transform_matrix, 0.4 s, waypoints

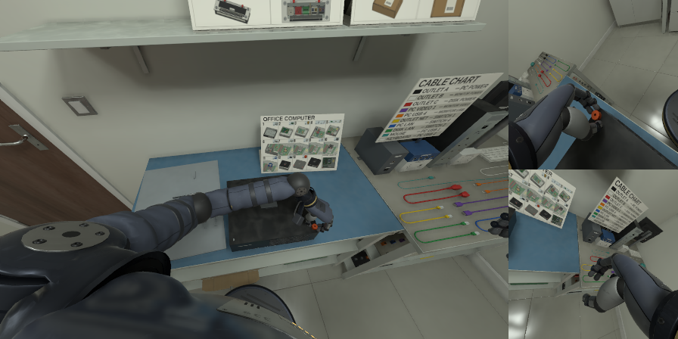R 411 -410 371, 0 0 -100, 100 0 0, 36, tips 15 21 124, 24 72 125, 6 72 125, -10 40 66, -21 39 59. L 438 -89 110, -3 0 -100, -7 100 0, 20, tips 15 -29 124, 24 -64 125, 6 -64 124, -10 -43 56, -22 -42 51. Base. Camera 122 28 727, 60 24 -76, 37 -93 0
right matrix: -0.004 1.000 -0.002 0.411 1.000 0.004 0.002 -0.410 0.002 -0.002 -1.000 0.371; gripper: 0.036; thumb: 0.015 0.021 0.124; index: 0.024 0.072 0.125; middle: 0.006 0.072 0.125; ring: -0.010 0.040 0.066; little: -0.021 0.039 0.059
left matrix: -0.997 -0.074 -0.026 0.438 -0.074 0.997 0.002 -0.089 0.026 0.004 -1.000 0.110; gripper: 0.020; thumb: 0.015 -0.029 0.124; index: 0.024 -0.064 0.125; middle: 0.006 -0.064 0.124; ring: -0.010 -0.043 0.056; little: -0.022 -0.042 0.051
base: 0.000 0.000 0.000

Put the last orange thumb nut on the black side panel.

right matrix: -0.004 1.000 -0.001 0.411 1.000 0.004 0.001 -0.410 0.001 -0.001 -1.000 0.371; middle: 0.006 0.073 0.126; ring: -0.010 0.040 0.065
left matrix: -0.997 -0.074 -0.026 0.438 -0.074 0.997 0.001 -0.090 0.025 0.003 -1.000 0.128; gripper: 0.023; thumb: 0.015 -0.028 0.124; index: 0.024 -0.066 0.125; middle: 0.006 -0.065 0.125; ring: -0.010 -0.042 0.060; little: -0.022 -0.041 0.055
